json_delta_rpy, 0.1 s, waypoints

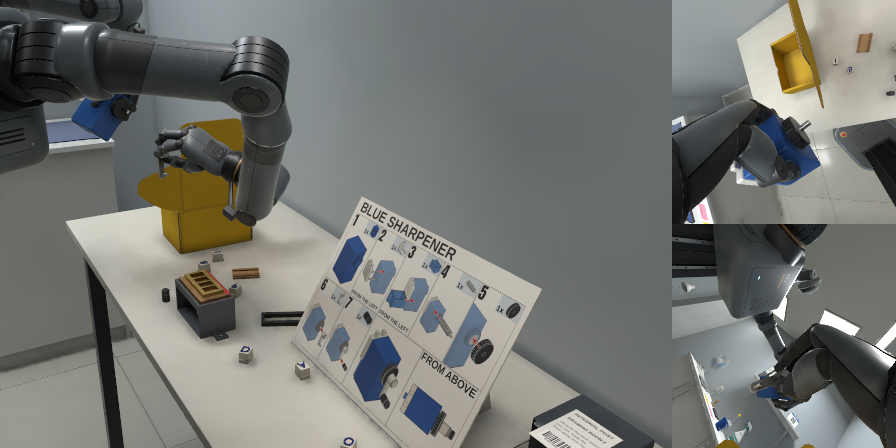R 380 -132 299, 3 97 -23, -50 21 84, 7, tips 16 33 123, 24 54 125, 6 59 124, -14 43 56. L 429 80 354, -62 21 -76, -78 -5 62, 51, tips 17 -15 124, 27 -82 125, 6 -83 125, -16 -83 121. Base. Camera -532 -1047 661, 81 46 -37, 50 -86 3

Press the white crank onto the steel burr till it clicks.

{"right": {"position": {"x": 22.9, "y": 52.7, "z": 21.7}, "rotation": {"roll": 11.0, "pitch": 10.0, "yaw": -0.8}, "grip": 0.00, "thumb": {"thumb_x": 4.1, "thumb_y": 27.2, "thumb_z": -10.9}, "index": {"index_x": -0.9, "index_y": -15.5, "index_z": -6.6}, "middle": {"middle_x": 0.0, "middle_y": -11.7, "middle_z": -5.7}, "ring": {"ring_x": 0.2, "ring_y": 0.1, "ring_z": 0.0}}, "left": {"position": {"x": 0.0, "y": 0.2, "z": 1.0}, "rotation": {"roll": -0.7, "pitch": 0.0, "yaw": 0.1}, "grip": 0.38, "thumb": {"thumb_x": 7.3, "thumb_y": -54.0, "thumb_z": -24.0}, "index": {"index_x": -2.0, "index_y": 34.4, "index_z": -9.0}, "middle": {"middle_x": -1.0, "middle_y": 20.8, "middle_z": -5.9}, "ring": {"ring_x": -4.0, "ring_y": 8.1, "ring_z": -0.7}}}
